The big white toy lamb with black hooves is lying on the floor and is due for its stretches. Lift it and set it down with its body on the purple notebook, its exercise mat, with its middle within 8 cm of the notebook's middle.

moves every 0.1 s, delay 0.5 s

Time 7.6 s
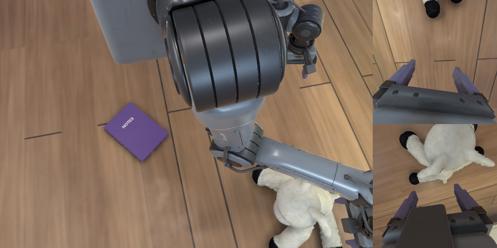C567 R609704262510599512486489598094e529645298 L583700373507599492400508504094e493647406

hold
R499499500500498500500
R498498500499496499500
R497496500498493498500
R495495500497489497500
R494494500496486497500
R494494500496484497500
R495494500496483496500
R495495500496483496500
R495495501495483497500
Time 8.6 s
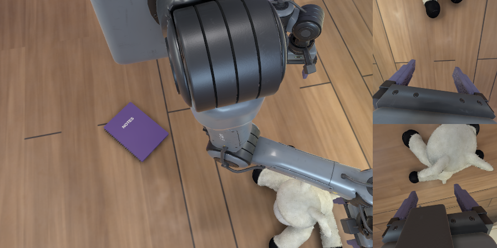C567 R608702262511599511477491597094e527646298 L583700373507599492400508504094e493647406

R495495501495483497500
R495495500495483497500
R494495499495483497500
R495496500495483497500
R495496500495483498500
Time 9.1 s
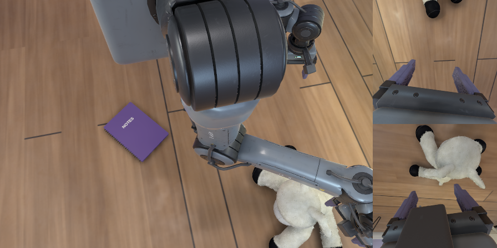C567 R605699262515599507448502585094e520647299 L583700373507599492400507504094e493647406

R495496500494483498500
R495496500494483497500
R495497500494483498500
R494497501494483498500
R494497500494483498500
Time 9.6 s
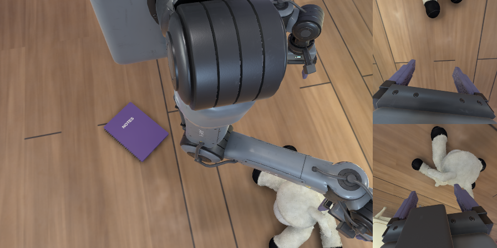C567 R602697262518598503426512566094e513647301 L583700373507599492400507504094e493647406

R494498500494484498500
R494499500494484499500
R493500500494483499500
R493501500493483499500
R493502501493484499500
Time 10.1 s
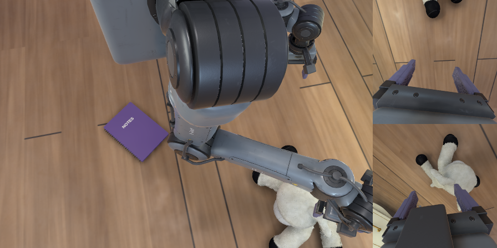C567 R599694263523597498408522532094e506647302 L583700373507599492400507504094e493647406

R493502500493484499500
R493504500493484499500
R494506500494485499500
R496507499494486500500
R499506499495489500500
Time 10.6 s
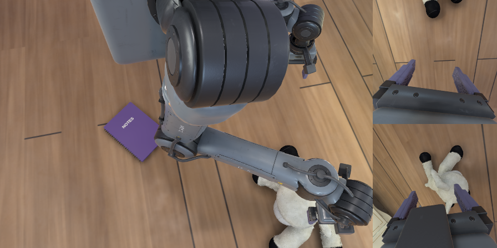C567 R595694263526596493403526498094e499646303 L583700373507599492400507504094e493647406

R501504499497493500500
R501502500
R501501500500499500500
hold
hold
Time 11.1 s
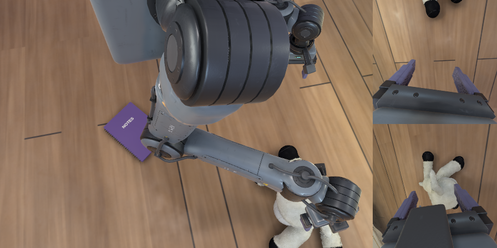C567 R592697263530595489409525468094e492645302 L583700373507599492400507504094e493647406

R500501500500500500466
R501506499
R503513498e501501493
R506520498499500500500e503502492
R507525497e507502496
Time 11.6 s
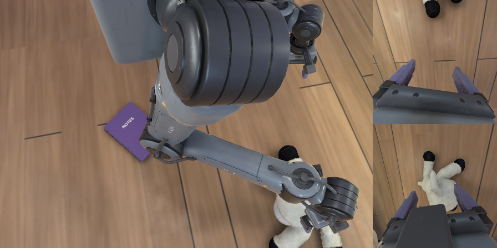C567 R593698262530595489410524463094e492645301 L583700373507599492400508504094e493647406

R507524498e509502498
R507521498e508502497
R506517499
R503513499
R501507499
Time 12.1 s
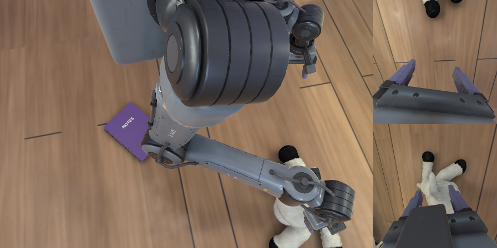C567 R594704262530595488410524463067e493645299 L583700373507599492400508504094e493647406

hold
hold
R501500500500500500460
R501500500500500500460
R500500500500500500460
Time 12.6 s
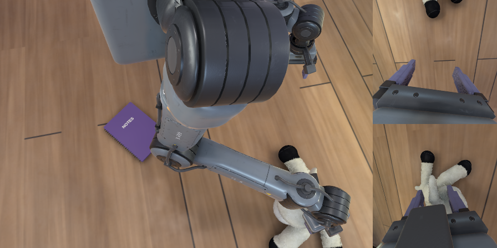C567 R597715261530595488410524463060e497646298 L583700373507599492400508504094e493647406

hold
hold
R500500501500500500460
R500500501500500500490
R500500500500500500490
R500500499500500500490
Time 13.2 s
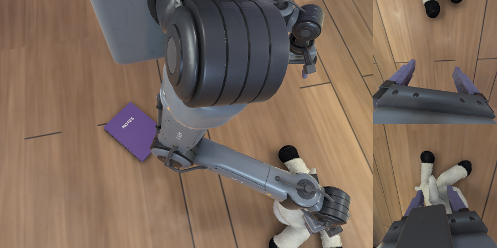C567 R598715260530595488410524463059e497646298 L583700373507599492400508504094e493647406

R500500500500500500491
R500500500500500500490
R500500500500500500490
R500500500500500500494
R501500500500500500494
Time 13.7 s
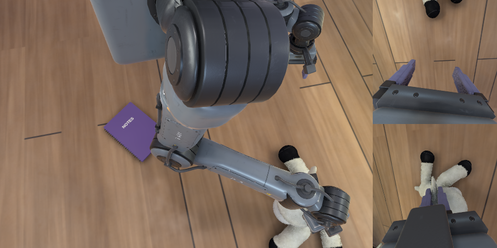C567 R597715261530595488410524463017e497646298 L583700373507599492400508504094e493647406

R500500500500500500495
R500500500500500500494
hold
hold
hold
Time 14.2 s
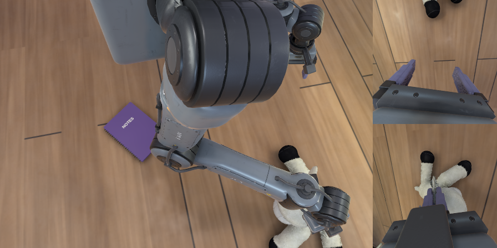C567 R597715260530595488410524463011e497646298 L583700373507599492400508504094e493647406

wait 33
R500494504
R500485510
R499474517
R499463522
R500455524
R500451523
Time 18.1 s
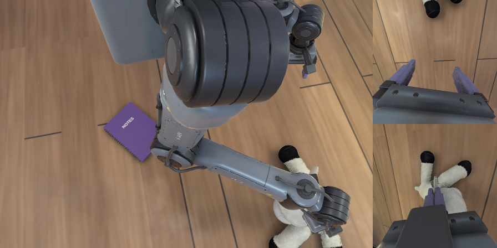C567 R597715260530595488410524463006e497646298 L583700373507599492400508504094e493647406

R500452519
R500454514
R500459508
R501464503
R502471501e507501497
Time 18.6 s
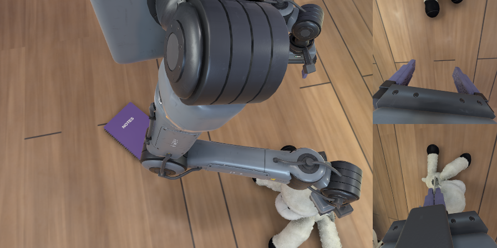C567 R597696272530595488410524463006e492645292 L582700374507599492400507504094e493647406

R501477501e506501500
R500483500e505500498
R500488499e504500497
R501493499e502501499
Re501501500
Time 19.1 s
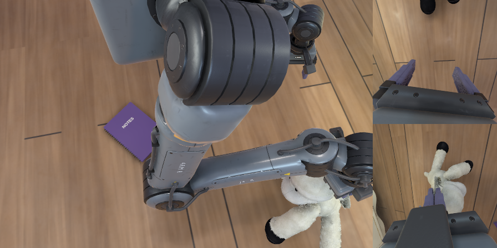C567 R597674277530595488410524463006e493644276 L583700373507599492400507504094e493647406

hold
hold
hold
R500499500 B499501500
B496503500
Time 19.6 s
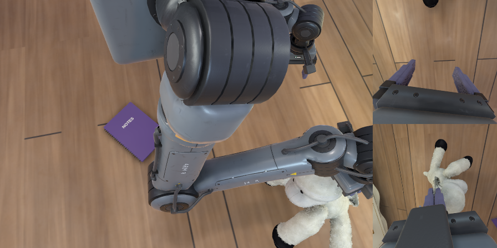C567 R597667277530595488410524463006e496644275 L583700373507599492400507504094e493647406

B490507500
B484511500
R496501502501500500500 B479515500
B474518501
B470521501
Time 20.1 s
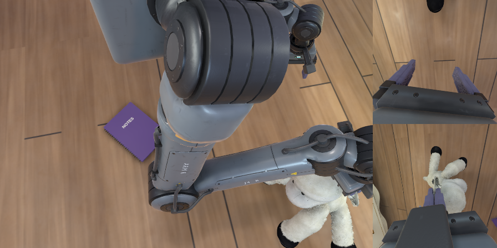C567 R597667277530595488410524463006e496644275 L583699373507599492400508504094e492647406

B466525500
R499499500 B461528500
B457530501
B453532501
B450535500
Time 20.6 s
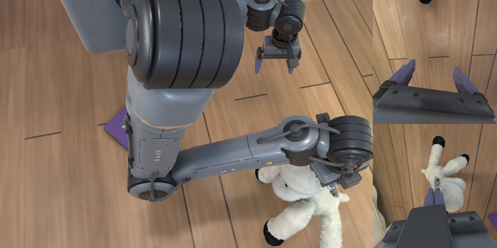C567 R585667282530595489410524463006e485644280 L570700379507599492400507504094e482647410

B448537500
B446538501
B444540501
B443541501
B442541501
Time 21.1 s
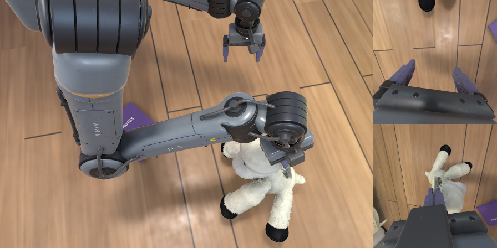C567 R562667293530595489410524463006e460644291 L547699389507599492400508504094e456647421

B442541501
B442541500
B443540500
B445539501
B446538501
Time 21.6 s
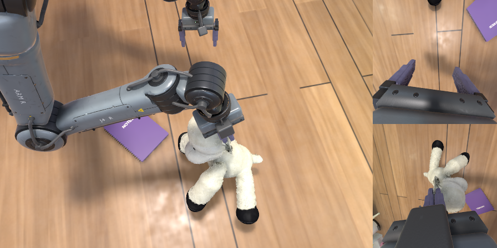C567 R524667309530595489411524462006e426644306 L509700405507599492400507503094e422647436

B449536501
B451534500
B455532500
B458530501
B462527501
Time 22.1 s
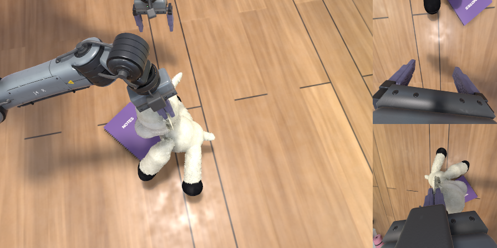C567 R488667324530595489411524462006e390644321 L472700421507599492400507503094e386647451

B466524500
B471521500
B476517500
B481513500
B486510500
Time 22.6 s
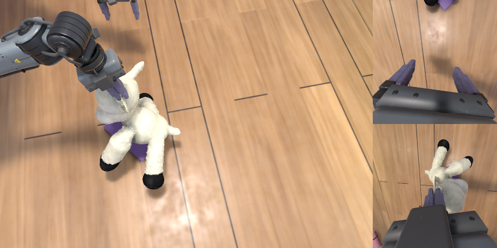C567 R459667337530595489411524462006e360644333 L443700433507599492400507503094e356647463

B492506501
B497502500
hold
hold
hold
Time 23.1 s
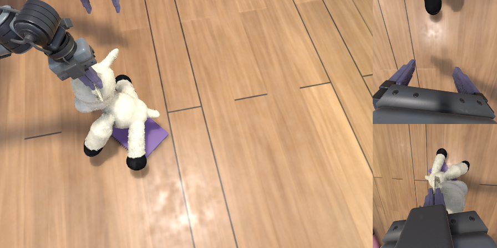C567 R443667344530595489411524462006e343644340 L427700440507599492400507503094e338647470

hold
hold
hold
hold
hold
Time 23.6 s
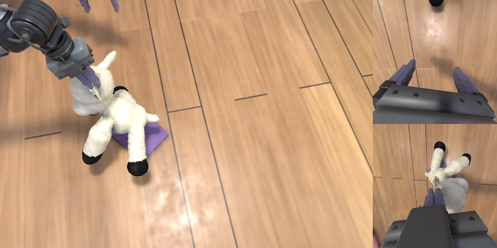C567 R443667344530595489411524462006e341644341 L427699440507599492400508503094e336647471

hold
hold
R500502502
R501506504501501500500
R502512505
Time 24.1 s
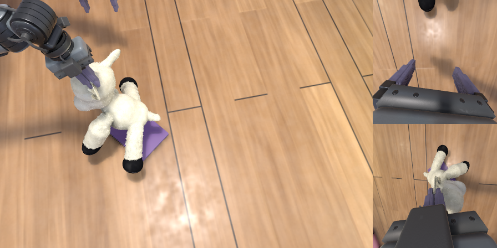C567 R442667344530595489411524462006e341644341 L427700440507599492400508503094e336647471

R502519505502501499500
R501526505
R501532506502501499500
R502539504
R504544500501501499500
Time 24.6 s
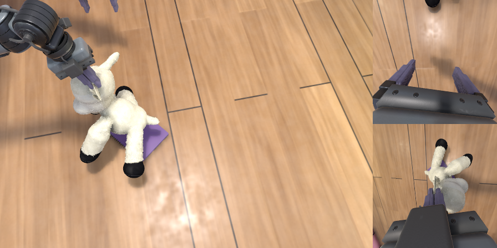C567 R442669345530595489410524463006e340644341 L426700440507599492400507503094e336647471

R507546492501501499500
R510546485
R511539480501500500500
R511530477
R508520481e514502504
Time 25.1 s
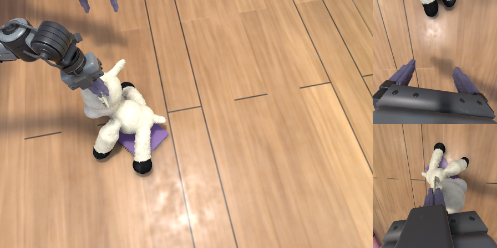C567 R443687347531595491410526465006e337645350 L426700440507599492400507503094e336647471

R504512488
R501505494
hold
hold
R500501501
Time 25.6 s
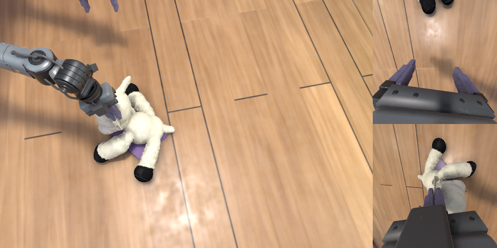C567 R449709338531595493410527466006e344646365 L427700440507599492400508503094e336647472

hold
R500500499500501500526
hold
hold
hold
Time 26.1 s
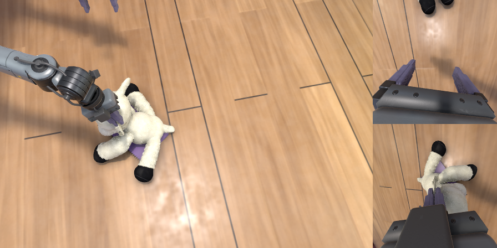C567 R449711336531595493410527466006e346646365 L426700440507599492400507503094e336647471

hold
hold
R500500500500500500540
R498495501500500500540
R495488501500500500540
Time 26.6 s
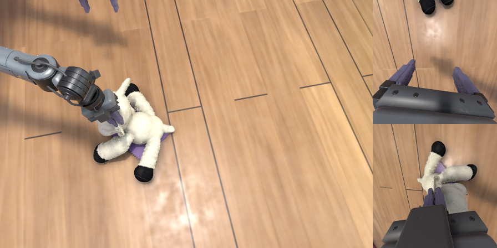C567 R449711336531595492410527467015e346646365 L427700440507599492400508503094e336647471

R492479502500500500534
R488472503
R483467504
R479465505
R478469505
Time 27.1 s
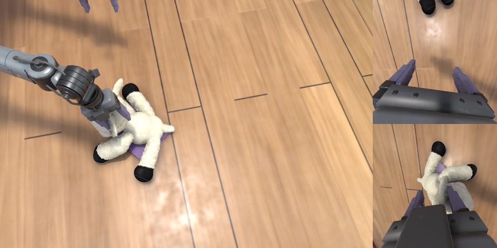C567 R449709336531595492410527467067e345646365 L427700440507599492400508503094e336647471

R479475505
R484482504
R489488503
R495494501
R499498500
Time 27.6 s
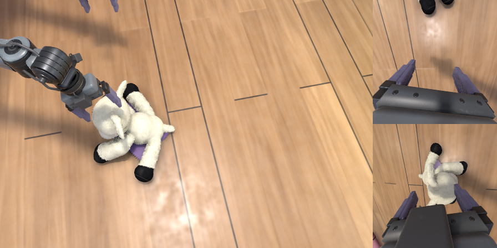C567 R440692338532595492410527467094e337645365 L427700440507599492400507503094e336647471

hold
R500500500
hold
hold
hold
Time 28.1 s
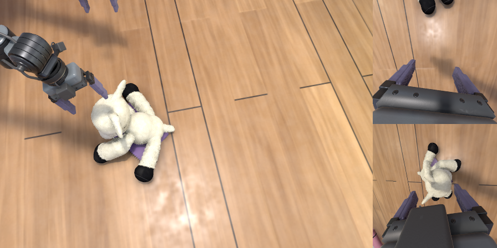C567 R434685339531595492410527467094e329643364 L426700440507599492400507503094e336647471

hold
hold
hold
hold
hold
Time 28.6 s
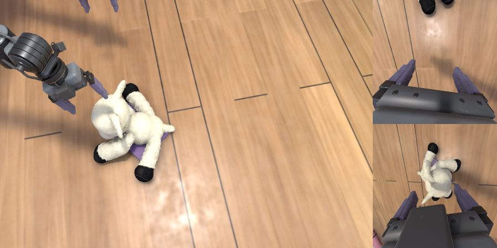C567 R434685339531595492410527467094e329643364 L426700440507599492400508503094e336647471

hold
hold
hold
hold
hold
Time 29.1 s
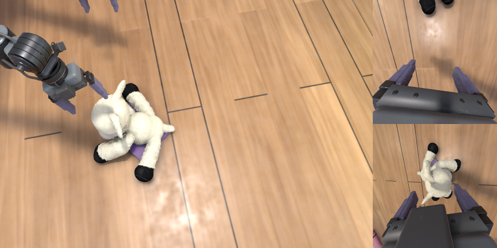C567 R434685339531595492410527467094e329643364 L427700440507599492400508503094e336647471

done
